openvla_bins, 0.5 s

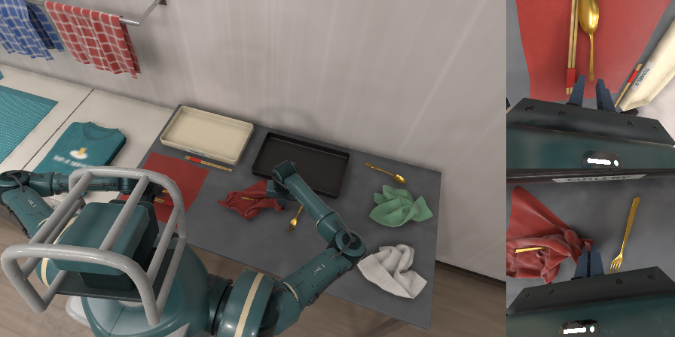R 105 129 1217, 3 56 83, 99 12 -12, 3. L -332 81 1232, 25 17 95, 30 -95 9, 21. Base. Camera 1122, -3 -56 -83

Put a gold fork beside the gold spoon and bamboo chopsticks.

128 128 128 128 128 128 0 138 126 124 121 129 153 57 128 128 128
